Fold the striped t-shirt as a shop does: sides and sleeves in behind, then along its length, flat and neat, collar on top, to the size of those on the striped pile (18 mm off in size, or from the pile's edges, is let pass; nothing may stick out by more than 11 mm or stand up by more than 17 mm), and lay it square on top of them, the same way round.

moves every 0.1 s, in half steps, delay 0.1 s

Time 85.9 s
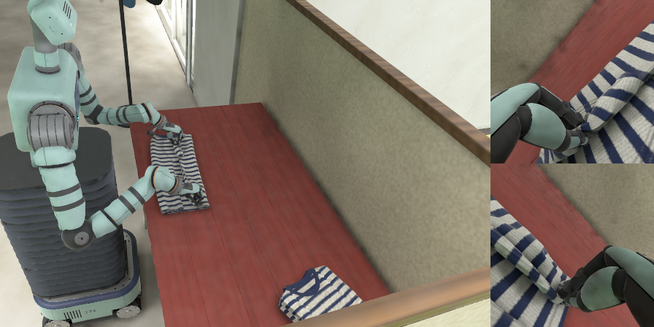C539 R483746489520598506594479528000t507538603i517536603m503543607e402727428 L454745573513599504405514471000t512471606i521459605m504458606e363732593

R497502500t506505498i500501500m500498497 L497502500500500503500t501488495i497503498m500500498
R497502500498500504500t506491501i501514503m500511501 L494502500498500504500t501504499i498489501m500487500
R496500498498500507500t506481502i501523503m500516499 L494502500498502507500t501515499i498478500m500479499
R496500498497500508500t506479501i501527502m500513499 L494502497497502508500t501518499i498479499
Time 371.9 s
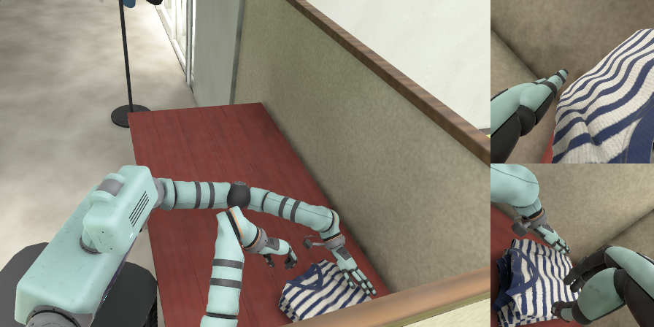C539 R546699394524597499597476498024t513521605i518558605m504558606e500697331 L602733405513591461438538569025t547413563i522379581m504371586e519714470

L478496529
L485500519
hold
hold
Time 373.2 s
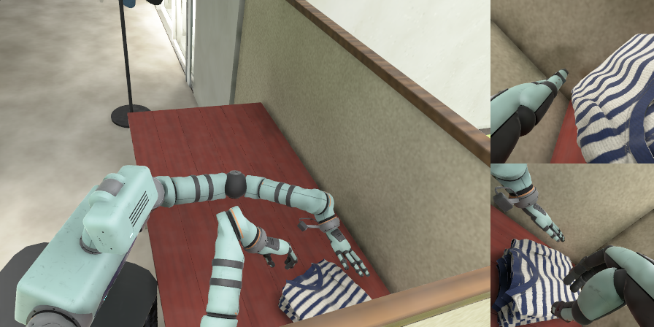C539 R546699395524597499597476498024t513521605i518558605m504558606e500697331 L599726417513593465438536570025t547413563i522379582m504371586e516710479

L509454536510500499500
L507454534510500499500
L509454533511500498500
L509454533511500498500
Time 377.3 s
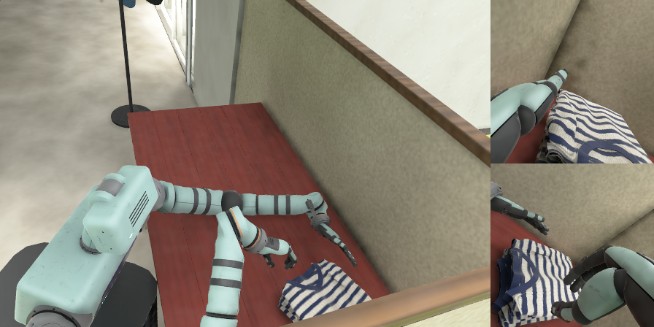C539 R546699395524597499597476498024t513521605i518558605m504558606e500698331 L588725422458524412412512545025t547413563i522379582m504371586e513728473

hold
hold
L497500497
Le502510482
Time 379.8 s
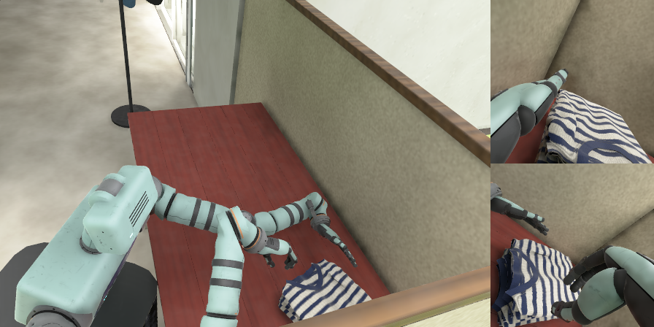C539 R546699394524597499597476497024t513521605i518558605m504558606e500697331 L588725421458523412412512545025t547413563i522379582m504371586e522714438

L496516501
L494520500
L494522500
L494522500501500501500
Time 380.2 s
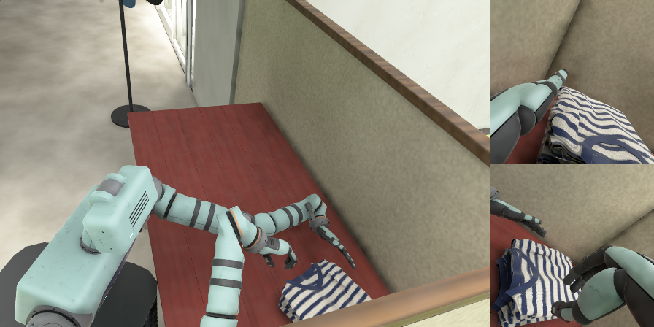C539 R546699394524597499597476498024t513521605i518558605m504558606e500697331 L588728422458524412412512545025t547413563i522379582m504371586e521716438

L493520498
L492518497
L490514495
L492510494
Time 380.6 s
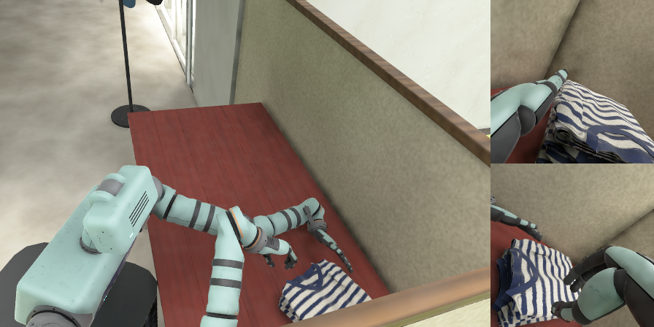C539 R546699394524597499597476498024t513521605i518558605m504558606e500697331 L587733421458524412412511545025t547413563i522379582m504371586e521719438

L494504497
hold
hold
hold
L494500497
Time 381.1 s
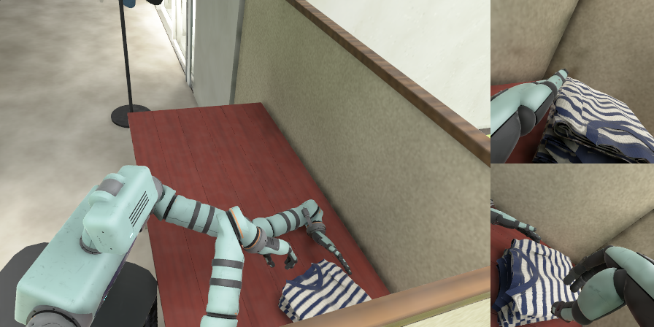C539 R546699394524597499597476498024t513521605i518558605m504558606e500697331 L586734421458524412412511545025t547413563i522379582m504371586e520719437

L492500494
L490500493499502499500
L488500493
L488500493
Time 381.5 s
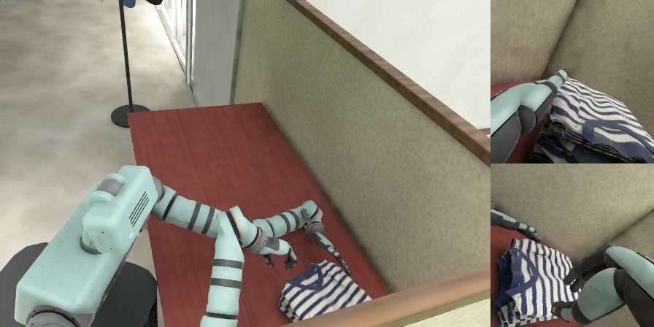C539 R546699394524597499597476497024t513521605i518558605m504558606e500697331 L585734420457523413412512546025t547413563i522379582m504371586e520719436

L488500493
L488500493
L488500493
L489500494
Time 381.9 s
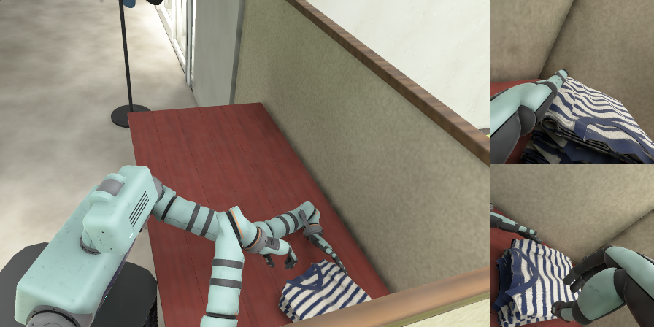C539 R546699394524597499597476497024t513521605i518558605m504558606e500697331 L583734418458523412412512546025t547413563i522379582m504371586e520719432

L492500494
L493500496
hold
hold
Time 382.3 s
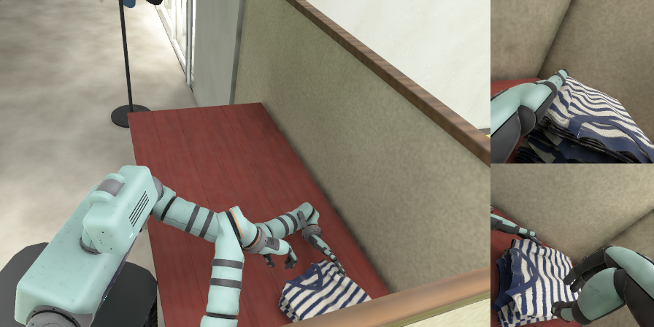C539 R546699394524597499597476498024t513521605i518558605m504558606e500697331 L582734417458523413412512546025t547413563i522379582m504371586e519718429

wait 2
L501500504
L505500509
L512498513
L519494518
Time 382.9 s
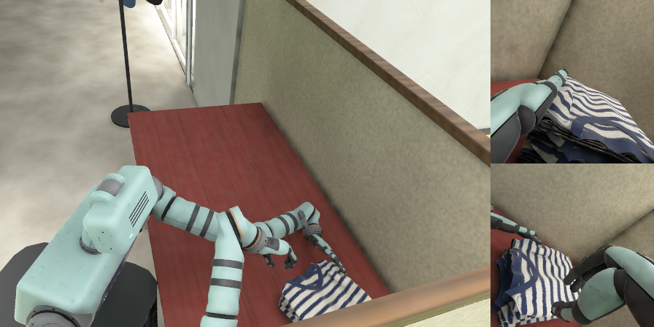C539 R546699394524597499597476498024t513521605i518558605m504558606e500697331 L583734418457523413412512546025t547413563i522379582m504371586e520718431

L519488518500498503500
L517480515
L511470512
L505464509
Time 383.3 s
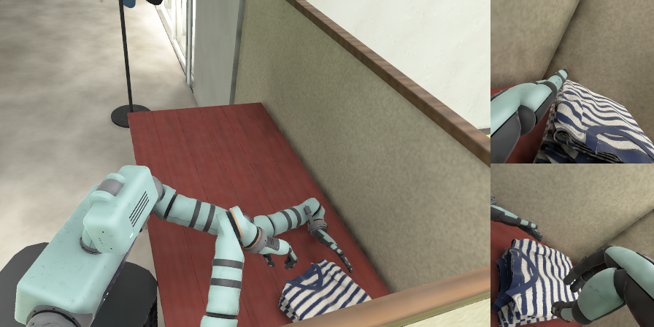C539 R546699395524597499597476498024t513521605i518558605m504558606e500697331 L588731422457523413412510546025t547413563i522379582m504371586e521718440

L498464507
L496464507
L494464505
L491464505
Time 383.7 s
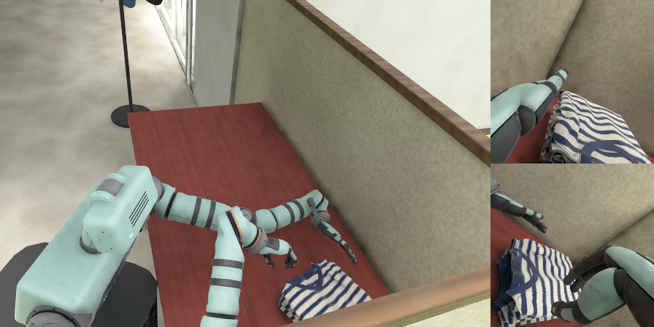C539 R546699394524597499597476497024t513521605i518558605m504558606e500697331 L588723424458523412412511546025t547413563i522379582m504371586e522713441

L489464505
L489468505
L491476503
L493484501
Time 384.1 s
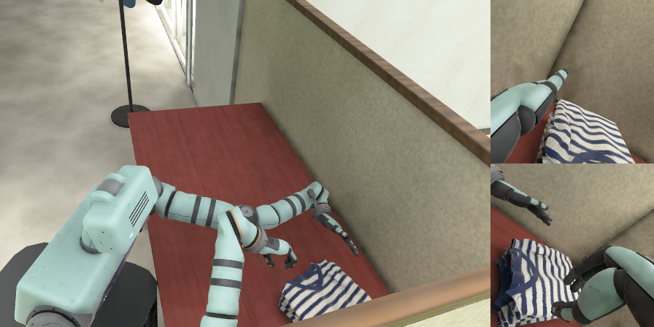C539 R546699394524597499597476498024t513521605i518558605m504558606e500697331 L587715425458523412411511545025t547413563i522379582m504371586e523708438

hold
hold
hold
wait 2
L494500500
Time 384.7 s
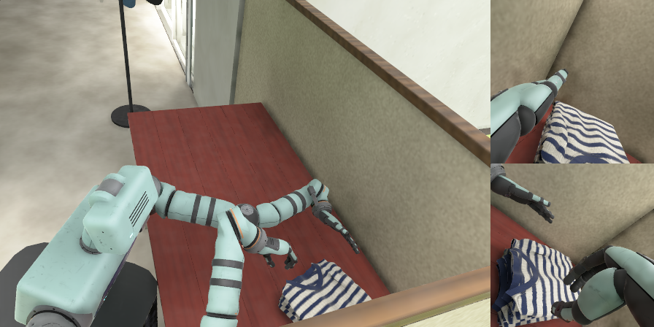C539 R546699394524597499597476498024t513521605i518558605m504558606e500697331 L587713425458523412412511545025t547413563i522379582m504371586e523706437

hold
hold
hold
L496500498502500496500
L497500497503500494500
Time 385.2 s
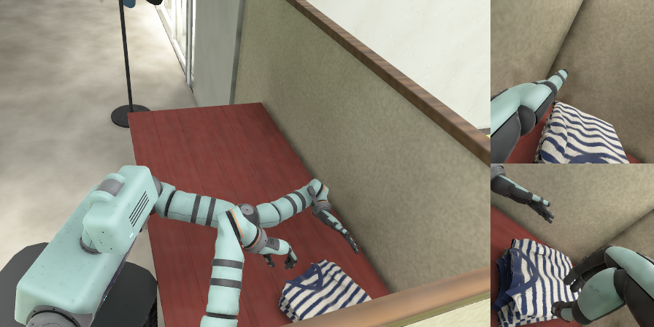C539 R546699394524597499597476498024t513521605i518558605m504558606e500697331 L586713425458523412412511545025t547413563i522379582m504371586e523706437

L500500494506500492500
L502500493510502488500
L502500490515502483500
L503500489516500482500
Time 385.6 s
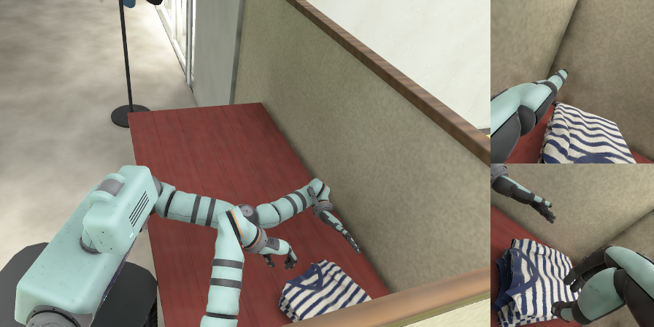C539 R546699394524597499597476497024t513521605i518558605m504558606e500697331 L587714424459530414413514547025t547413563i522379582m504371586e523707437

L505500487516500479500
L505500487518500478500
L505500487518500478500
L505500487518500478500
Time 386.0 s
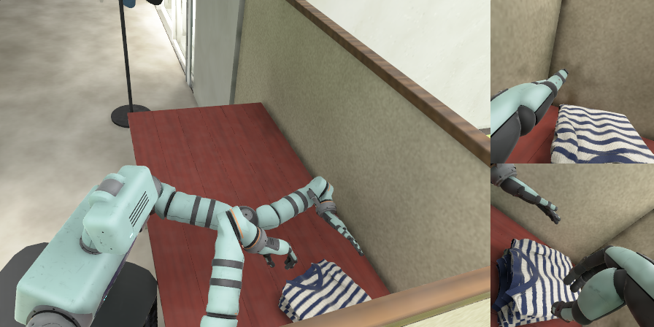C539 R546699394524597499597476497024t513521605i518558605m504558606e500697331 L589714422465547419416521549025t547413563i522379582m504371586e522707435

L505500487518500478500
L503498486518500478500
L503500486518500478500
L503500486518502478500
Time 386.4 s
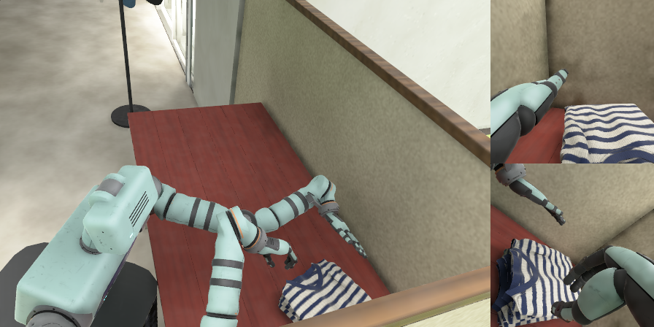C539 R546699394524597499597476497024t513521605i518558605m504558606e500697331 L591715420474563427420528553025t547413563i522379582m504371586e522708432

L505500487518502478500
L503502486518500478500
L503502486518500478500
L503502486518500478500
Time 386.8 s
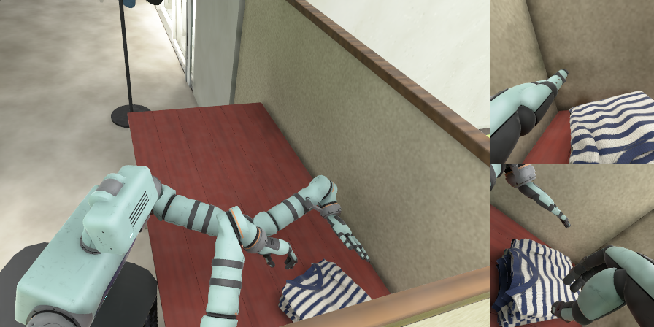C539 R546699394524597499597476497024t513521605i518558605m504558606e500697331 L593715417486577437426534558025t547413563i522379582m504371586e521710429

L505500485518500478500
L505500487518500478500
L505502487518502478500
L505502487516502479500
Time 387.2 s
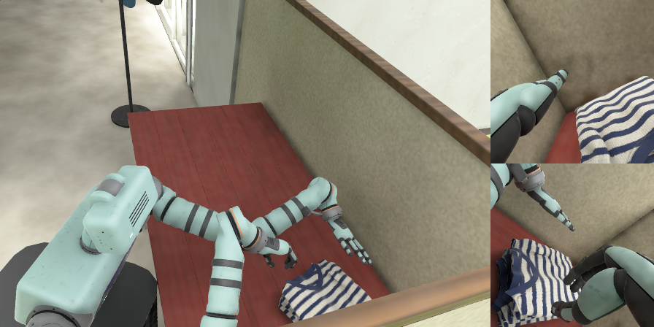C539 R546699394524597499597476497024t513521605i518558605m504558606e500697331 L595715414499586449432537563025t547413563i522379582m504371586e519713426

L503502489515500483500
L500502492512500486500
L500502494507500490500
L499500496503500494500
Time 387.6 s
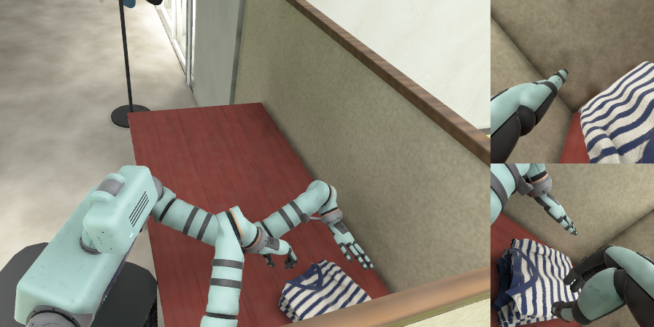C539 R546699394524597499597476497024t513521605i518558605m504558606e500697331 L597716412511591459438539568025t547413563i522379582m504371586e518716424

hold
hold
hold
L497512500
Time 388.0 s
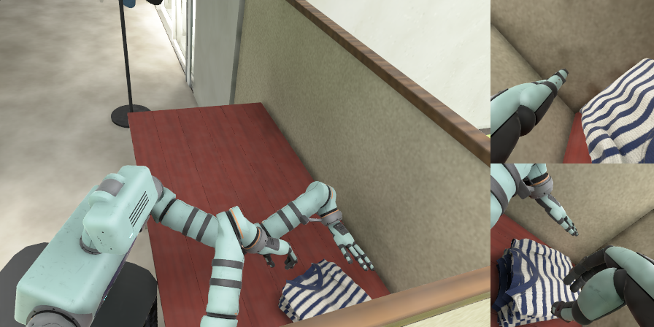C539 R546699394524597499597476497024t513521605i518558605m504558606e500697331 L597716412513591460439539569025t547413563i522379582m504371586e518717423

L497524500e497510497
L499534501
L499540501
L499542501501498501500
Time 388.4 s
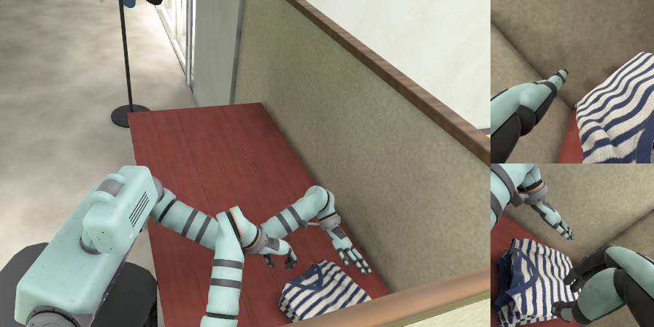C539 R546699394524597499597476497024t513521605i518558605m504558606e500697331 L597722412513591460439539569025t547413563i522379582m504371586e517719423

L497540500
L497536500
L499528499
L499514499
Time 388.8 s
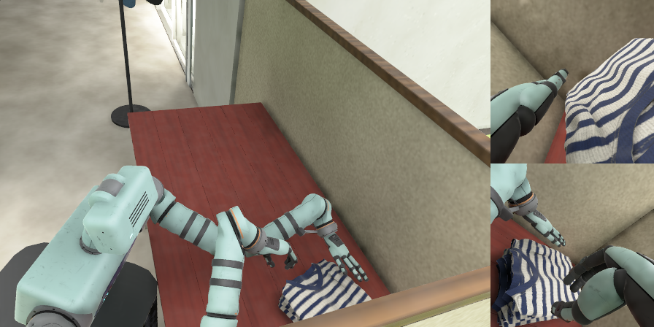C539 R546699394524597499597476497024t513521605i518558605m504558606e500697331 L597730412513591461438538568025t547413563i522379582m504371586e516724423

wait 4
L499500501
hold
hold
L499502501504502502500
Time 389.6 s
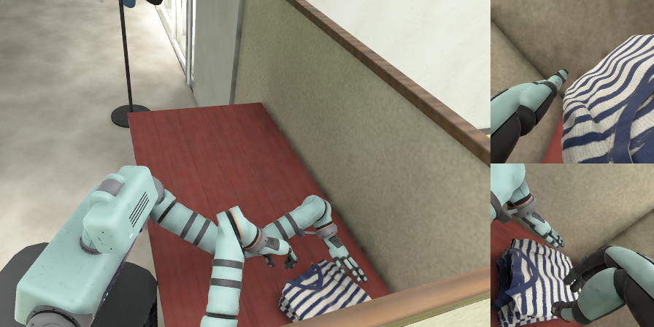C539 R546699394524597499597476497024t513521605i518558605m504558606e500697331 L597731412513591461438538568025t547413563i522379582m504371586e515725423

L497502503507502504500
L497504503510502507500
L496504504511502509500
L496502504511502509500
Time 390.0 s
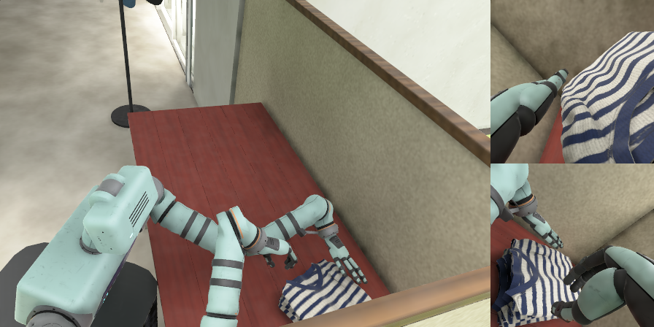C539 R546699394524597499597476497024t513521605i518558605m504558606e500697331 L597732413509593465437533571025t547413563i522379582m504371586e516724424

L496504504511502509500
L496504504510502507500
L496502504507502504500
L497502503504502502500
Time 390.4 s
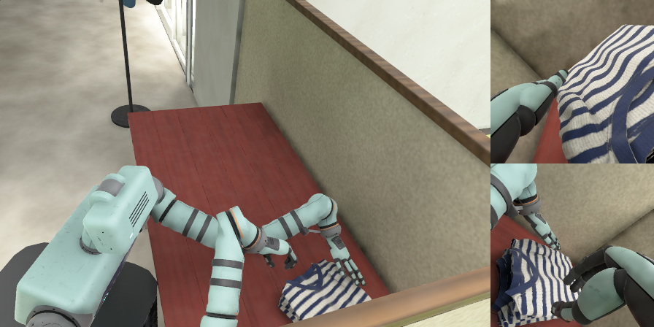C539 R546699394524597499597476497024t513521605i518558605m504558606e500697331 L597733414502596472437523574025t547413563i522379582m504371586e518721426

hold
L499498499500500500500
hold
L496502498
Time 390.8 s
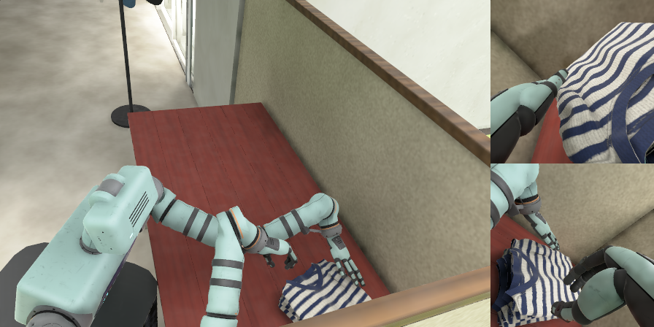C539 R546699394524597499597476497024t513521605i518558605m504558606e500697331 L597733414501597474437521575025t547413563i522379582m504371586e518720426

L496506498
L496510498
L494510497
L494510497
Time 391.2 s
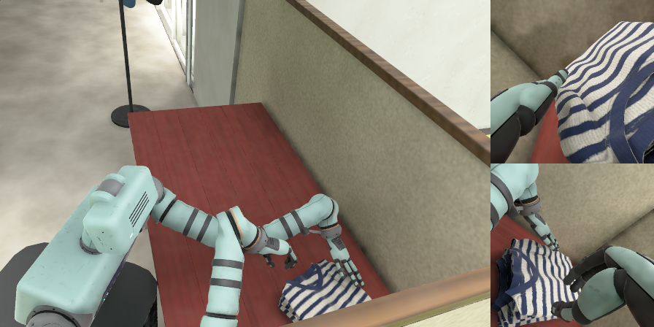C539 R546699394524597499597476497024t513521605i518558605m504558606e500697331 L596734414501597474437521575025t547413563i522379582m504371586e518721426

L496512498
L496512498
L494510497
L494510497
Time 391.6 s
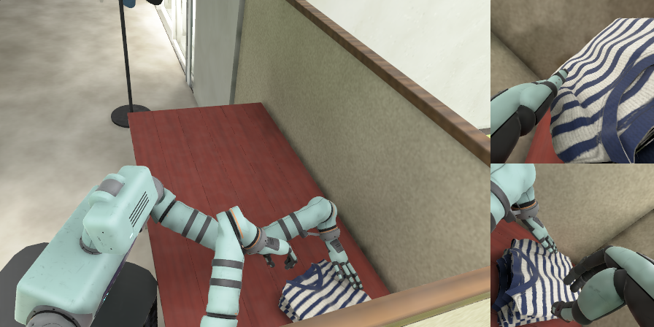C539 R546699394524597499597476497024t513521605i518558605m504558606e500697331 L596736414501597474437521575025t547413563i522379582m504371586e517723426

L494510497
L494510497
L494512497
L494512500
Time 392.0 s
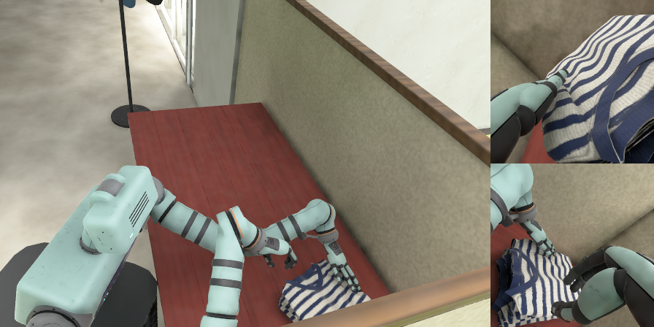C539 R546699394524597499597476497024t513521605i518558605m504558606e500697331 L595738413501597474437521575025t547413563i522379582m504371586e516725425

L494510500
L496506498
hold
L499502499501500501500i500500499
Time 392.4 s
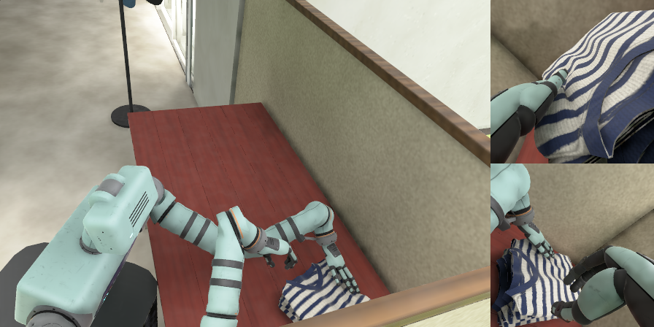C539 R546699394524597499597476497024t513521605i518558605m504558606e500697331 L595740413501597474437521575025t547413563i522379582m503371585e515726425

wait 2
Li500500499
Li500500498
Li501500498m501501502
Li501500497
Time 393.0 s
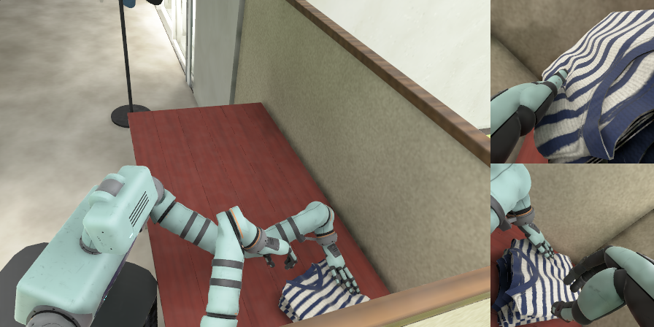C539 R546699394524597499597476497024t513521605i518558605m504558606e500697331 L595741413501597474437520575024t547413563i522381584m503371585e515726425

Lm501502502
Li501498494
hold
L497498500i500497497
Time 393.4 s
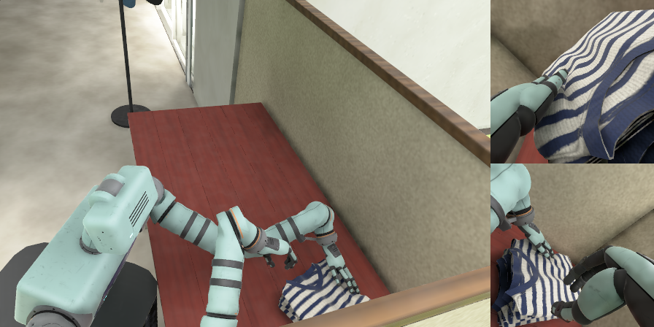C539 R546699394524597499597476497024t513521605i518558605m504558606e500697331 L595741413501597474437520575024t547413563i523381580m504371586e515726425

L497490500i500497499
L497478500i499501504
L496468501
L496466501499500499500m499500500
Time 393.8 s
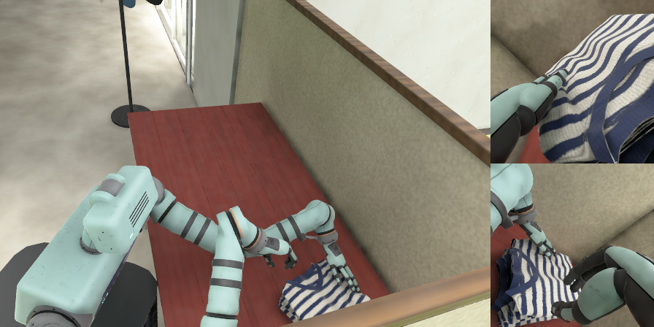C539 R546699394524597499597476497024t513521605i518558605m504558606e500697331 L595738413501597474437520575026t547413563i523377578m504372586e516724424

L497472503493498496500m499499499
L498480504490498493500
L500484503489498491500
L500486503489498491500
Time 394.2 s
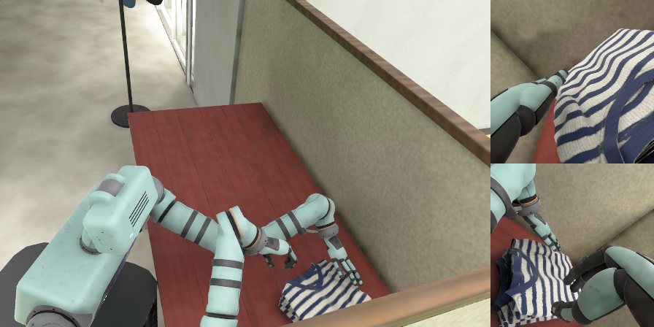C539 R546699394524597499597476497024t513521605i518558605m504558606e500697331 L595732413504595470437525573025t547413563i522379581m503371586e516722424

L498490504489498491500
L498492504489498491500
L499496501492498494500
L500500500496498496500
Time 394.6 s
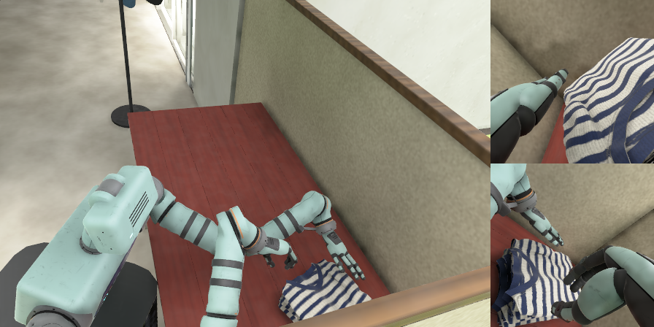C539 R546699394524597499597476497024t513521605i518558605m504558606e500697331 L595729414511592462438536570025t547413563i522379581m503371586e516724423

hold
hold
L497490503e504486499
L497478506
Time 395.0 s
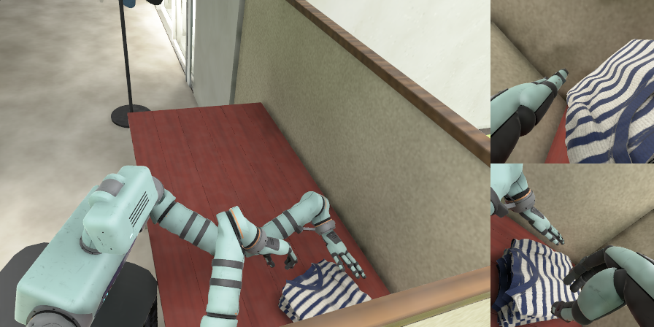C539 R546699394524597499597476497024t513521605i518558605m504558606e500697331 L596729414513591461438538568025t547413563i522379581m503371586e515725423

L495470510
L495466513
L497462511
L497462511
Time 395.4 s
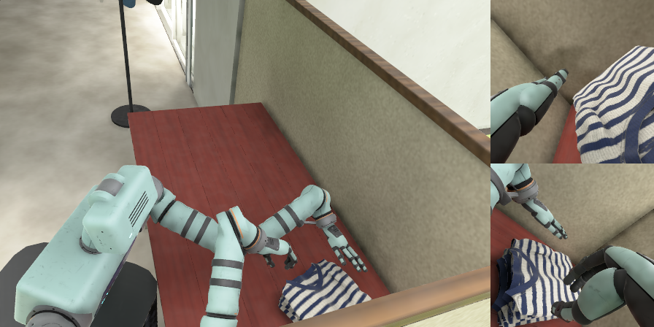C539 R546699394524597499597476498024t513521605i518558605m504558606e500697331 L595723416513591461438538568025t547413563i522379581m503371586e517720423

L497466511
L497476508
L498488504
hold
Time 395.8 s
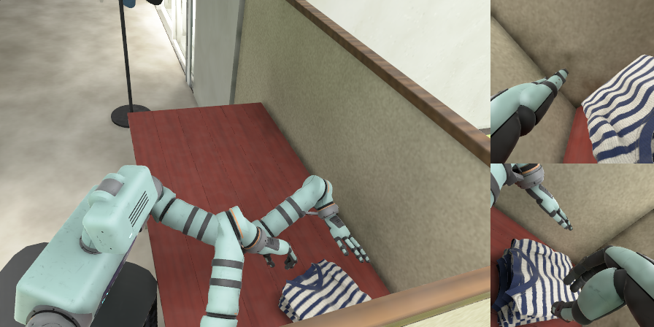C539 R546699394524597499597476498024t513521605i518558605m504558606e500697331 L595715418513591461438538568025t547413563i522379581m503371586e518715424

L497500500
hold
hold
B495505500
B487512500
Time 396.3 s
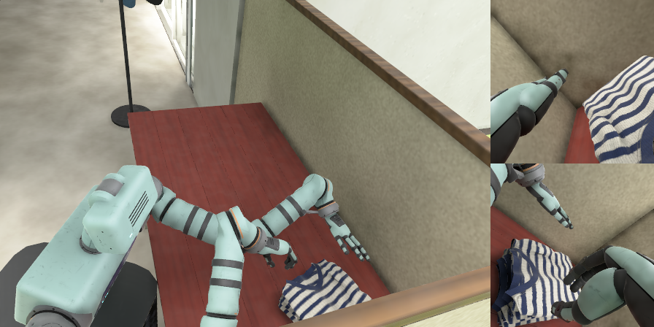C539 R546699394524597499597476498024t513521605i518558605m504558606e500697331 L595715418513591461438538568025t547413563i522379581m503371586e519715424

B478521500
B470528500
B464534500
B459539500
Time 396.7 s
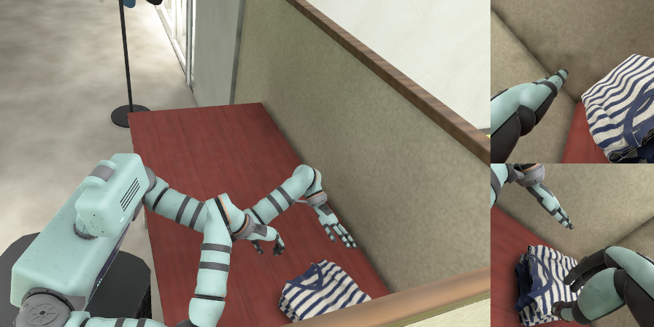C539 R537699407524597499597476498024t513521605i518558605m504558606e493697341 L586715431513591461438538568025t547413563i522379581m503371586e511715434

B456542500
B455542500
B457541500
B460538500
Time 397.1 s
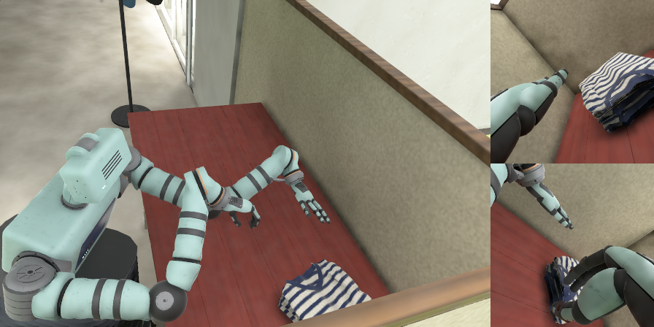C539 R522699430524597499597476498024t513521605i518558605m504558606e478697363 L571715454513591461438538568025t547413563i522379581m503371586e496715456

B464534500
B471528500
B479520500
L500502494500502500500 B487512501
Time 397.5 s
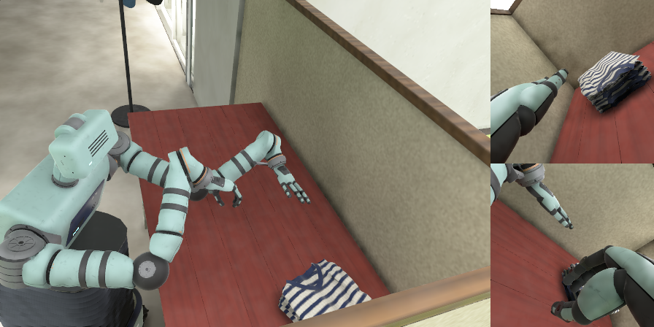C539 R510699447524597499597476498024t513521605i518558605m504558606e465697381 L559715471513591460438539568025t547413563i522379581m503371586e483715475

hold
L499500496500500500500
hold
hold
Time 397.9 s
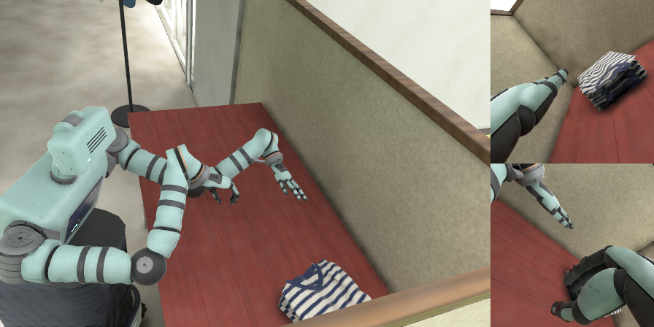C539 R509699448524597499597476498024t513521605i518558605m504558606e462698385 L558715472513591460438538568025t547413563i522379581m503371586e481715479

hold
hold
L499502499
hold
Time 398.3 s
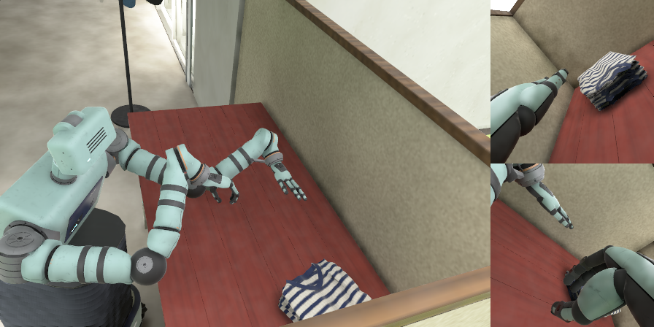C539 R509699449524597499597476498024t513521605i518558605m504558606e463697385 L557715473513591460438539568025t547413563i522379581m503371586e481715479

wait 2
Lt505503502i500502503m500501501
Lt517520512i498510510m500507507
Lt516545528i497520517m500519514
Lt494567537i496527519m500532517
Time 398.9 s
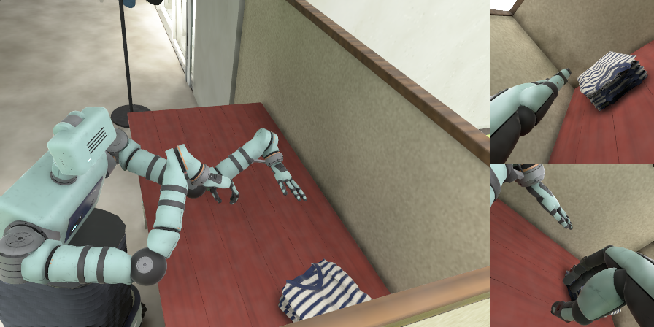C539 R509699449524597499597476498024t513521605i518558605m504558606e463697385 L558715473513591460438539568027t553418566i522382585m503373588e481715479

Lt456577530i497520512m500530512
Lt452557515i498513506m500520505
Lt468533501
hold
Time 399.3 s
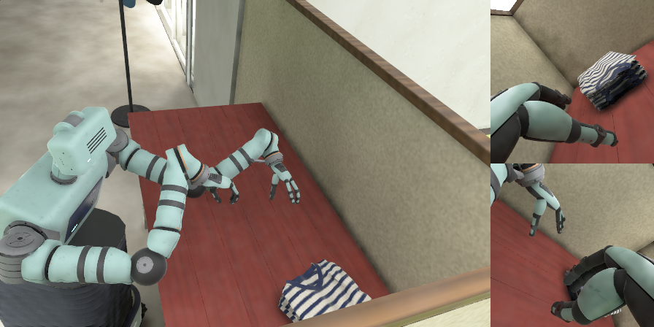C539 R509699449524597499597476498024t513521605i518558605m504558606e463697385 L558715473513591460438539568075t529497606i518410604m504408605e481715479

Rt500499500i500501501m500501500 Lt493505498
Rt500493500i500507501m500506500
Rt500488500i500512500m500512500
Rt500484500i500515500m500516500
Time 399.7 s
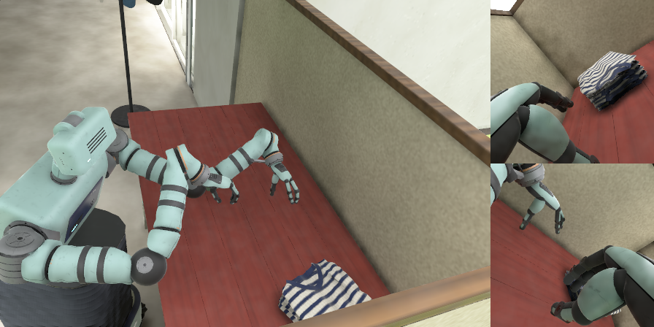C539 R509699449524597499597476498028t513519605i518560606m504560606e463697385 L558715473513591460438539568080t514510603i517414605m504411605e481715479

Rt500482500i500517500m500517500
Rt500482499i500517499m500518499
Rt500485498i500512499m500515499
Ri500508498
